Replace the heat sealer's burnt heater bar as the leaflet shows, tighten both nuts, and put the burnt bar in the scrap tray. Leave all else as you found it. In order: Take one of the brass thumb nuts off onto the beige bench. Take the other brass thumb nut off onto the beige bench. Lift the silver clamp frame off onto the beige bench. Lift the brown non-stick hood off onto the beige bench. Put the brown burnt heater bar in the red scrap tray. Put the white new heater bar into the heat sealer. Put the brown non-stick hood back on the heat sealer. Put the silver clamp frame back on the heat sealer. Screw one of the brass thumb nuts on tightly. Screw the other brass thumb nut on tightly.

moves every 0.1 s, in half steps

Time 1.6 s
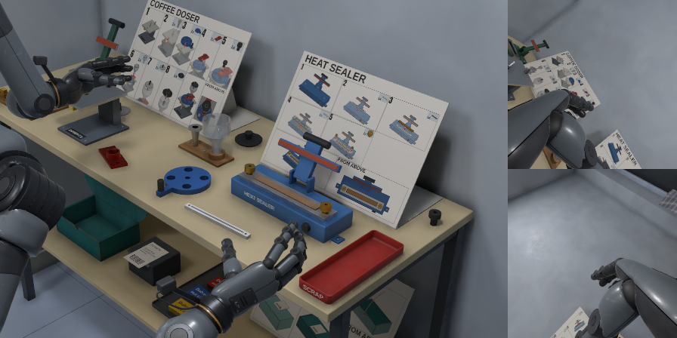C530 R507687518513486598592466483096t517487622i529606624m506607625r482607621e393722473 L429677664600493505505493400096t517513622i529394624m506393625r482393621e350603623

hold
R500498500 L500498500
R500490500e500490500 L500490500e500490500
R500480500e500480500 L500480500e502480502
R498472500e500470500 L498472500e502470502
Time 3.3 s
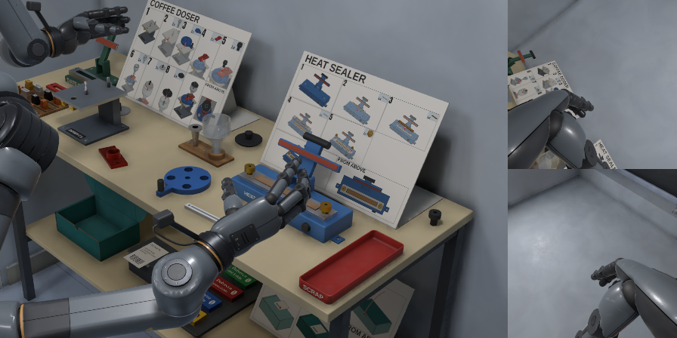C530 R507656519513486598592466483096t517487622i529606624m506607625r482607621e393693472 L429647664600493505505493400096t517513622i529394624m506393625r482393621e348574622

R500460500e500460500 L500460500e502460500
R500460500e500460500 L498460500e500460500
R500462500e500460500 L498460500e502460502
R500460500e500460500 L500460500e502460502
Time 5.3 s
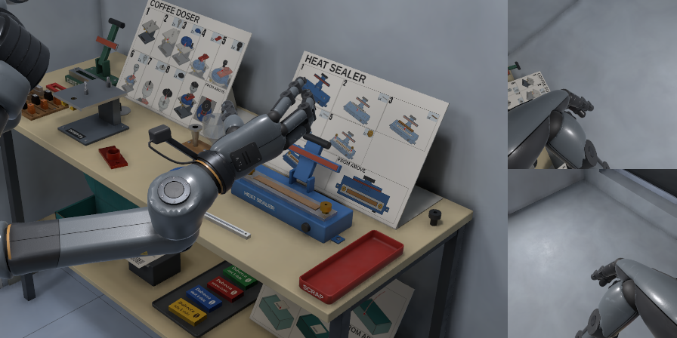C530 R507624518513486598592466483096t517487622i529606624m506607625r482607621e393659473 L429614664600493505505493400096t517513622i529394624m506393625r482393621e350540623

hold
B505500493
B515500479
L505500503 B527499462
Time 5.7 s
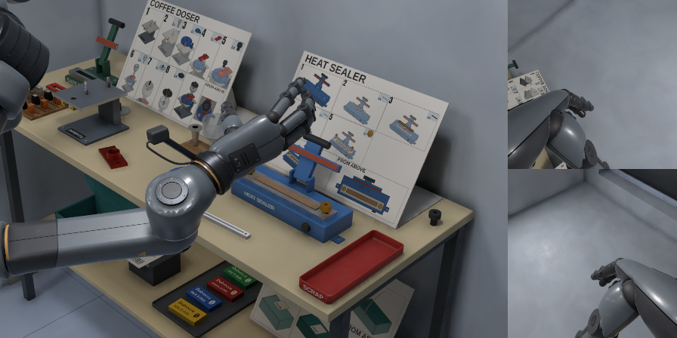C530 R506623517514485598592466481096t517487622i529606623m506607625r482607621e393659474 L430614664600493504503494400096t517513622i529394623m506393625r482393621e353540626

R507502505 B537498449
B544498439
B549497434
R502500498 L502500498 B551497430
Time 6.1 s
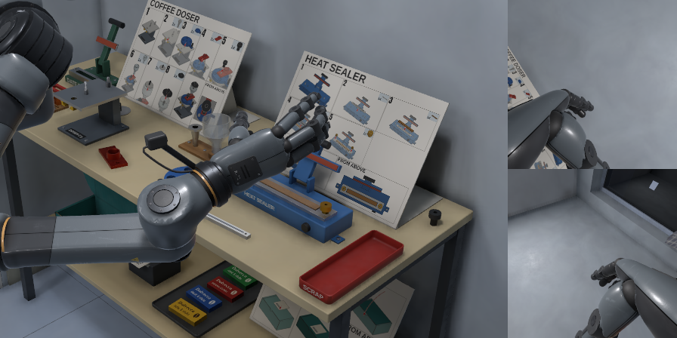C530 R512624505533486593587466465096t517487622i529606623m506607625r482607621e391659483 L465614663599493485484493401096t517513622i529394623m506393625r482393621e380540639

L501498496 B549497432
B547497437
B541497444
B531498458
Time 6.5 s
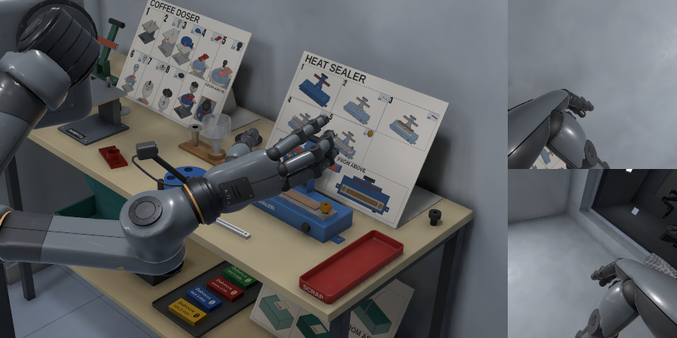C530 R514624490550486585578466448096t517487622i529606624m506607625r482607621e391659492 L500614654594493466465493406096t517513622i529394623m506393625r482393621e410540647

R496498499 L494498499 B522499474
B510499490
R492496501 L488496500
hold
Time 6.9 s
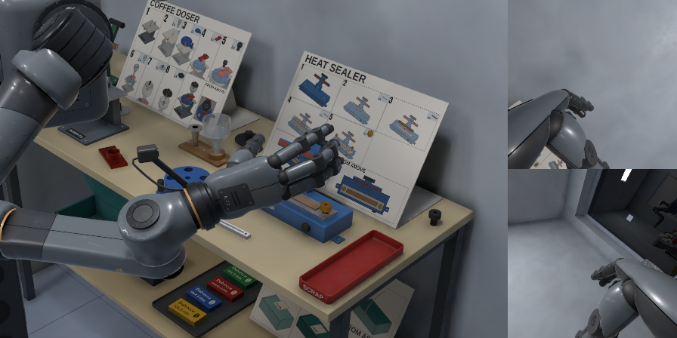C530 R515624487554486583576466444096t517487622i529606624m506607625r482607621e392659495 L508614652592493461461493408096t517513622i529394623m506393625r482393621e419540649

hold
hold
hold
B500500500
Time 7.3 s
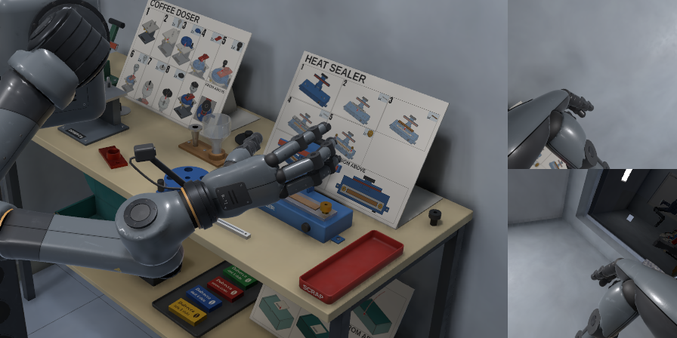C530 R515624487554486583576466444096t517487622i529606623m506607625r482607621e392659495 L508614652592493461461493408096t517513622i529394623m506393625r482393621e419540649

L498502498498500500500
L497508496496500503500
L503518495495498505500
L509528492491498508500e513510516
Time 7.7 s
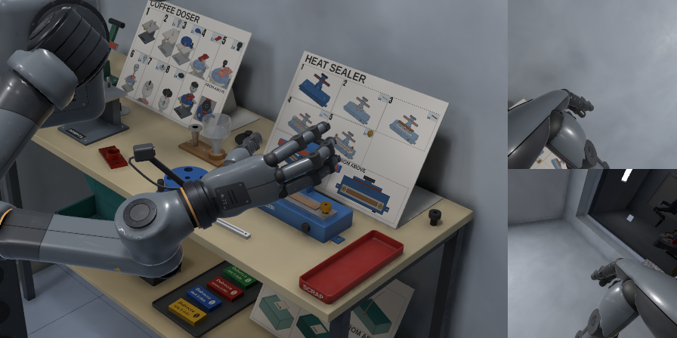C530 R514623487554486583576466445096t517487622i529606623m506607625r482607621e392659495 L507616651592494462462490408096t517513622i529394623m506393625r482393621e420541650

L510536488489498510500e515512526
L510542486486496514500e519516527
L507548481482496515500e523518531
L506554475479496518500e524524534
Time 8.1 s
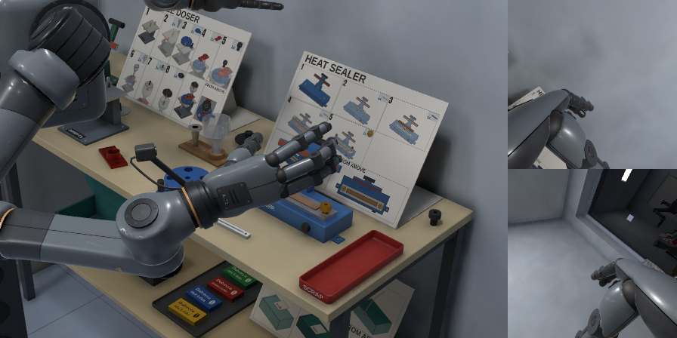C530 R515624487554486583576466445096t517487622i529606623m506607625r482607621e392659495 L509626648594499465466477409096t517513622i529394623m506393625r482393621e425544656

L507558470477496520500e524528536
L506562464473496523500e525532540
L503564459469496523500e526538544
L502564453466498526500e526542548
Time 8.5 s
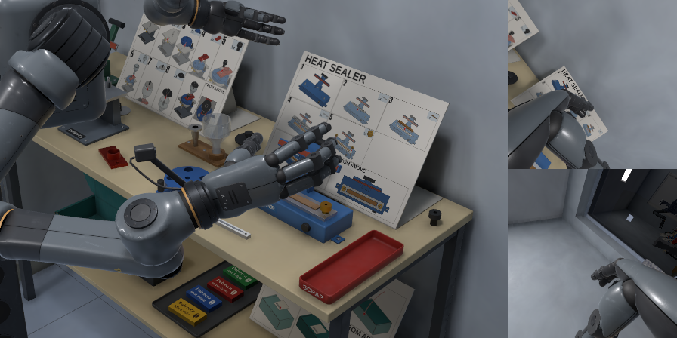C530 R515624487554486583576466444096t517487622i529606623m506607625r482607621e392659495 L511640640594508468475454415096t517513622i529394623m506393625r482393621e431552664

L499562447462498527500e523548553
L498556441458496527500e521554555
L497548436456496528500e518560558
L499538433452496528500e512566559
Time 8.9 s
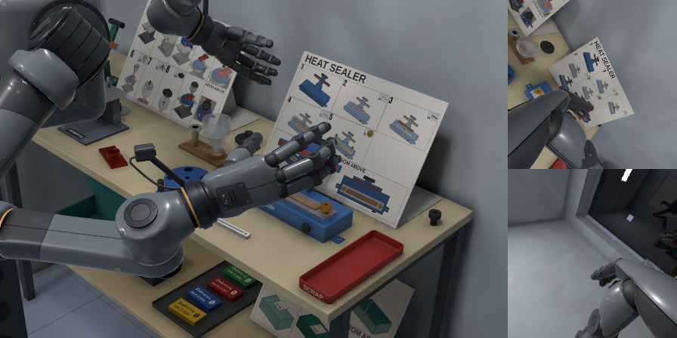C530 R515624487554486583576466444096t517487622i529606623m506607625r482607621e392659495 L510651629593516468488430430096t517513622i529394623m506393625r482393621e436564675

L501526433448496527500e506570560
L505510434443496526500e500574559
L510494439439496522500e494578558
L516478449436494519500e485582557
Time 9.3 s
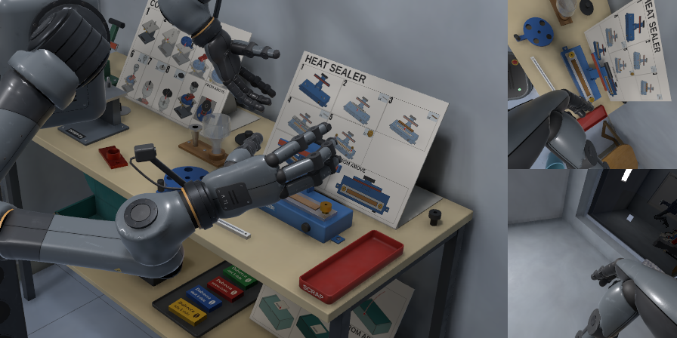C530 R515624487554486583576466445096t517487622i529606623m506607625r482607621e392659495 L511655613591521463510405469096t517513622i529394623m506393625r482393621e437580688

L524462463434490517500e479582554
L534448482433488513500e471588554
L543436505432486507500e462584549
L547428529431482501500e451582547
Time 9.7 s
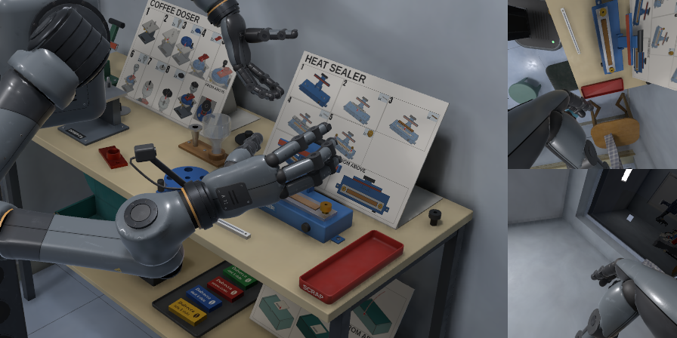C530 R515624487554486583576466445096t517487622i529606623m506607625r482607621e392659495 L518644608592513464522404520096t517513622i529394623m506393625r482393621e432598699

L548424543431482497500e450582539
L538432530424486497500e458586527
L517444491414492494500e473596511
L497448448402496494500e487612496
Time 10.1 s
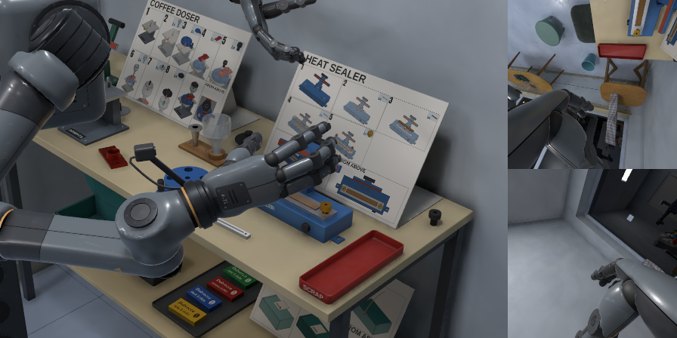C530 R515624487554486583576466445096t517487622i529606623m506607625r482607621e392659495 L526631615596498472517426565096t517513622i529394623m506393625r482393621e424616704

L487446433395496493500e497620480
L484444454394490496500
L491446493397480501500e485622462
L497458531398472507500e476620453
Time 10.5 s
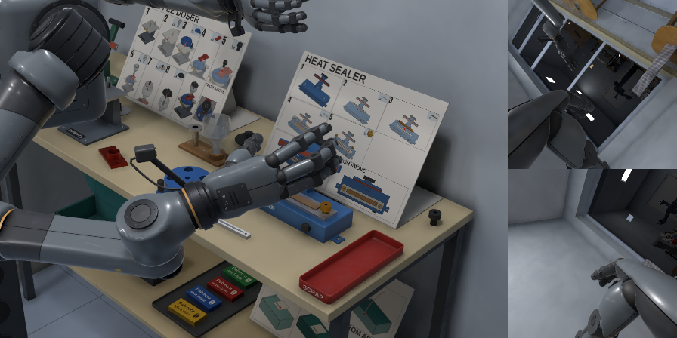C530 R515624487554486583576466444096t517487622i529606623m506607625r482607621e392659495 L524617607598480493508503600096t517513622i529394623m506393625r482393621e422640699

L502478562401464513500e468618444
L505504588405458516500e461612438
L503532601412454521500e457600436
L496560606418452528500e454588433
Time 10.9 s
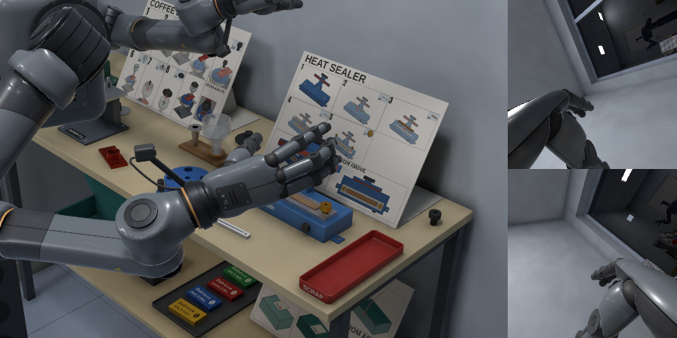C530 R515624487554486583576466445096t517487622i529606624m506607625r482607621e392659495 L525618623596498526480559578096t517513622i529394623m506393625r482393621e414663688

L487584606422450533500e452578429
L476602597429452536500e451568427
L464616585434454540500
L453626569436456541500
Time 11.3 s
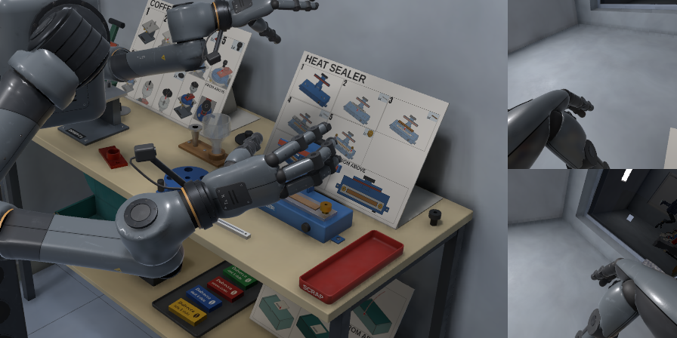C530 R515624487554486583576466445096t517487622i529606623m506607625r482607621e392659495 L521639647577544547442578523096t517513622i529394623m506393625r482393621e402677674

L444628552440460543500
L437626535445464544500
L432618518448468543500
L432606505454472540500
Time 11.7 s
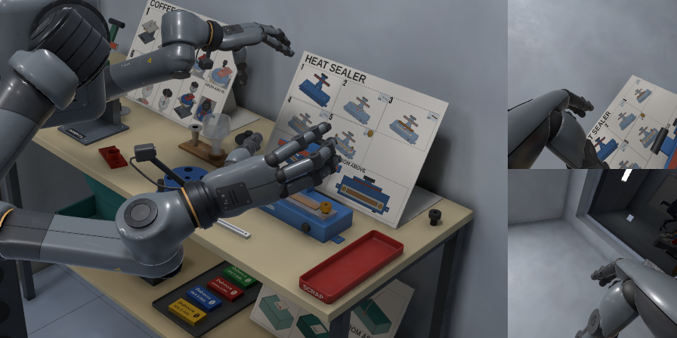C530 R515624487554486583576466445096t517487622i529606623m506607625r482607621e392659495 L505672657539586534419549468096t517513622i529394623m506393625r482393621e392685659

L434592495459476535500
L439578490463480533500
L445564487468484528500
L453550486475486522500
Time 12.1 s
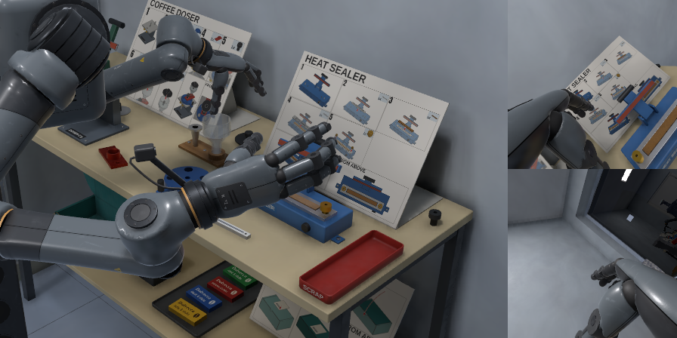C530 R515624487554486583576466445096t517487622i529606623m506607625r482607621e392659495 L490691655512599511417516446096t517513622i529394623m506393625r482393621e385687649

L462538488481490519500
L472526491486494514500
L483516493491496510500
L491508497
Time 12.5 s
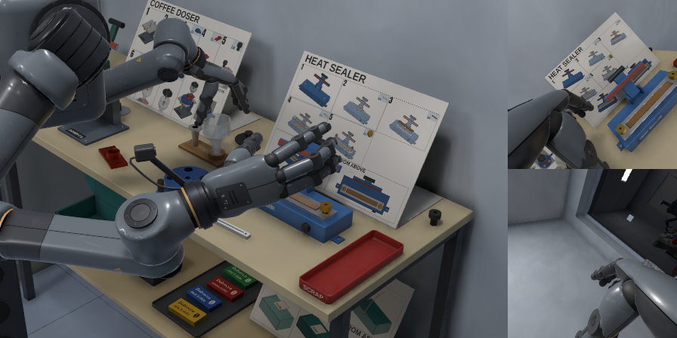C530 R515624487554486583576466444096t517487622i529606623m506607625r482607621e392659495 L483697652501600501420501441096t517513622i529394623m506393625r482393621e382688644

hold
L500500500
L500500500498500500500
hold
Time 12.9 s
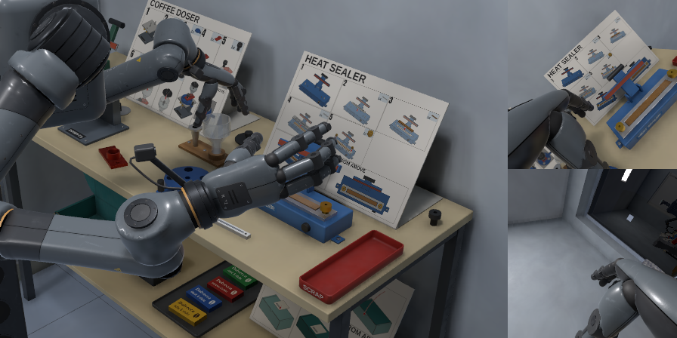C530 R515624487554486583576466444096t517487622i529606623m506607625r482607621e392659495 L483698652500600500420500441096t517513622i529394623m506393625r482393621e382688644

hold
R503504504502500500500
R509512507508498497500
R516518511511496494500e519522507
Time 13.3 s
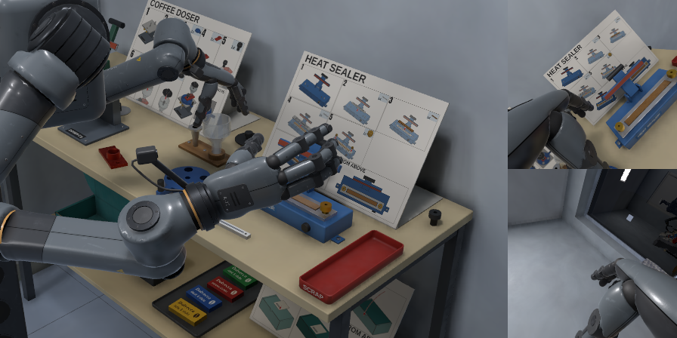C530 R516625488553483583576466444096t517487622i529606623m506607625r482607621e394661496 L483698652500600500420500440096t517513622i529394623m506393625r482393621e382688644

R523526518515494491500e524526510 L502500500
R533534527521494490500e533534515
R545540539523494490500e542542521
R562546554521496492500e553546524
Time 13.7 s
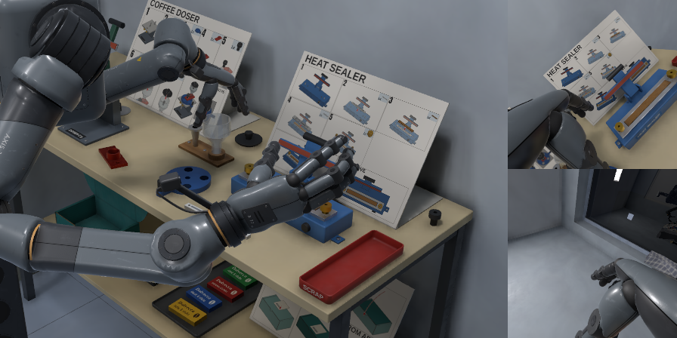C530 R523631493548468582576469443096t517487622i529606623m506607625r482607621e401668499 L483697652500600500420500440096t517513622i529394623m506393625r482393621e382688644

R580554576520498497500e561546526
R592556602516498501500e568546531
R602556635513496506500e577546538
R602550669510492509500e584542543
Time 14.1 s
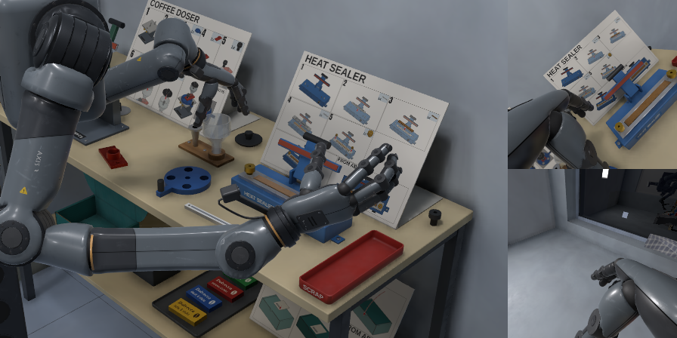C530 R543643514546456577577476441096t517487622i529606623m506607625r482607621e417679506 L483697652500600500420500440096t517513622i529394623m506393625r482393621e382688644

R593540703504486510500e589536548
R577528739496478511500e594528553
R554514771487470508500e597522559
R521506793471466507500e597512559
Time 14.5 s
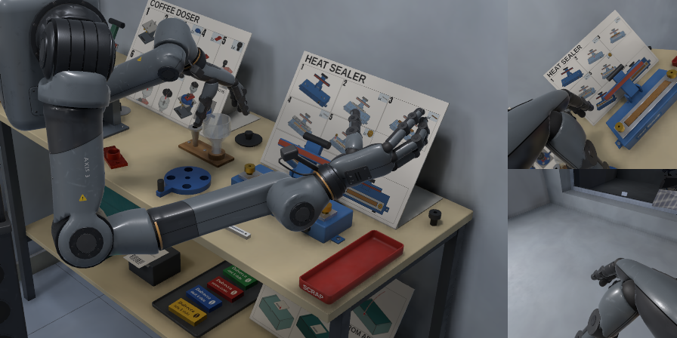C530 R559650557538458582585481451096t517487622i529606623m506607625r482607621e438685518 L483697652500600500420500440096t517513622i529394623m506393625r482393621e382688644

R495516769448468507500e584502543
R480540694428478508500e560494516
R477562613418488506500e538490496
R473572569415490502500e530490487
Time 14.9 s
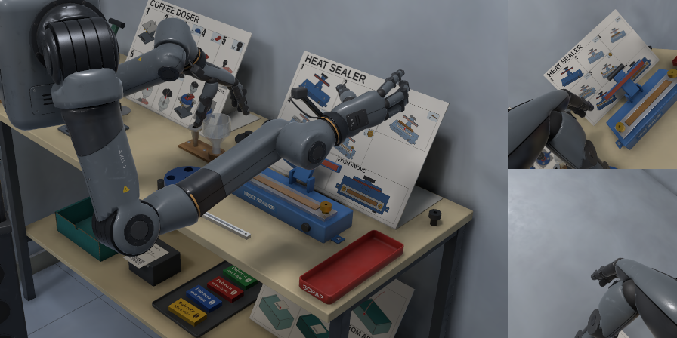C530 R559657609521497598594473479096t517487622i529606623m506607625r482607621e452685523 L483698653500600499420500440096t517513622i529394623m506393625r482393621e382687644

R470576548415486502500e530490487
R469578532419486499500e531490489
R465574518422484497500e531488489
R464568502425484498500e529488489
